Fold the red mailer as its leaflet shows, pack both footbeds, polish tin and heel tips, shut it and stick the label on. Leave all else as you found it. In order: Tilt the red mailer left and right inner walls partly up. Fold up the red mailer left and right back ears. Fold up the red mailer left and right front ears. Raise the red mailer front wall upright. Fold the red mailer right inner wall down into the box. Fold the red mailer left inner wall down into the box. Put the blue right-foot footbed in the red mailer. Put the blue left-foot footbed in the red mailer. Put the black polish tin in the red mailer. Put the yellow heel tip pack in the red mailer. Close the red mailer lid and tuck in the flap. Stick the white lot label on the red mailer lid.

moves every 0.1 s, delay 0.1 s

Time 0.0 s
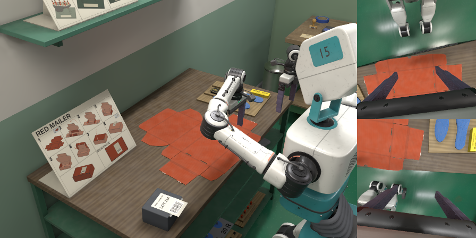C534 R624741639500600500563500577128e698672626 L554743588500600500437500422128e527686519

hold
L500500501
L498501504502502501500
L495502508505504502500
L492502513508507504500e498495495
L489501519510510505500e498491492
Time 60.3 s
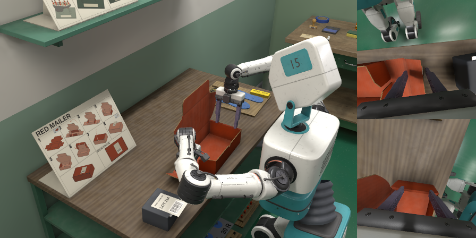C534 R554761628494599491585500448084e629692657 L508776541507599512449514415060e507701458

L499504501
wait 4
L499500501
L499501502
L499501502
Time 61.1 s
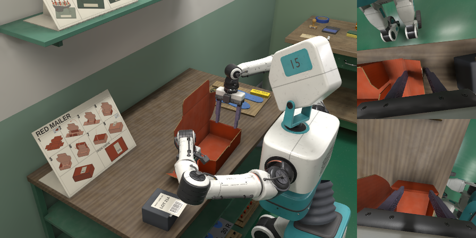C534 R554761628494599491585500448084e629692657 L508777541507599512449514415060e506702458

hold
hold
L497500505498500501540
L495499510496500502540
L493499515496500502540
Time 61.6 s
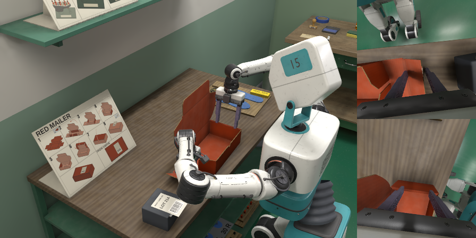C534 R554761628494599491585500448084e629692657 L508778542507599511448513415060e506701460

L493500518496500502540
L496500520497500502540
L500499520498500502540
L504496518499500501532
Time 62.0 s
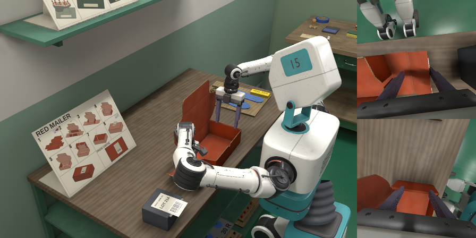C534 R554761628494599491585500448084e629692657 L505777548504600506448507415085e504697471

L507494516e501491516
L508494515e502490514
L508494514
L506497512
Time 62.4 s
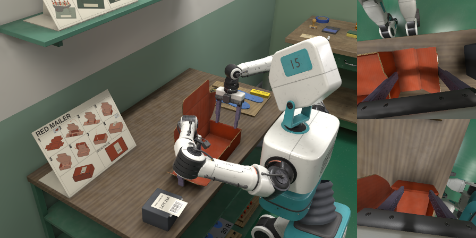C534 R554761628494599491585500448084e629692657 L508775555502600504448505415128e504694479

L504499510501500499490
L502500506501500499462
L500500501500500500490
L501500495501500499490
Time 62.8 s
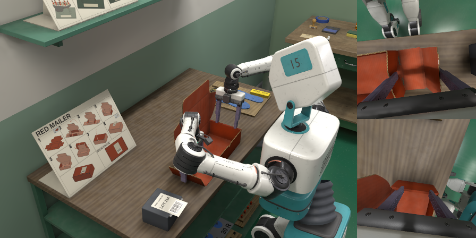C534 R554761628494599491585500448084e629692657 L510773559503600505448505415128e504693482

L503501489503500498490
L504503484504500497460
L505505482504500497460
L504504483503500498460
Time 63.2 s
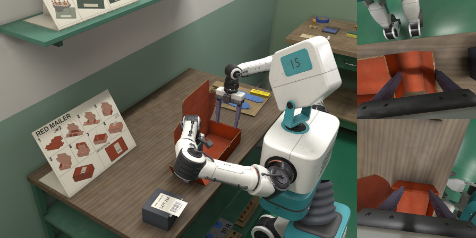C534 R554761628494599491585500448084e629692657 L512773555505600508448510415090e504695475

L502502485502500499460
L500501492501500499460
L499501498500500499460
L499501501499500500460
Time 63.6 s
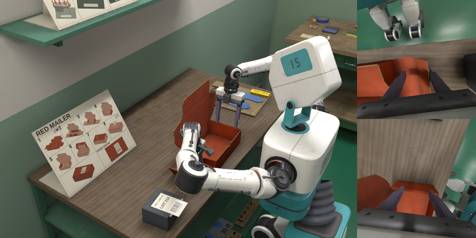C534 R554761628494599491586500448084e629692657 L513774548507599513448514416071e505698466

L499501501499500500460
hold
L500500501500500500460
L500500501500500500460
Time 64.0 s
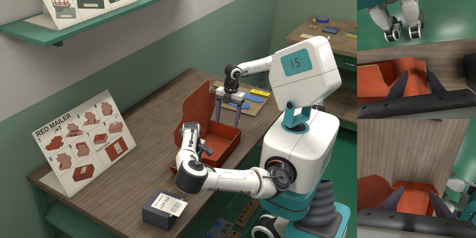C534 R554761628494599491586500448084e629692657 L513774548507599512448514415046e505698466

L499501501500500500469
L499501501
hold
hold
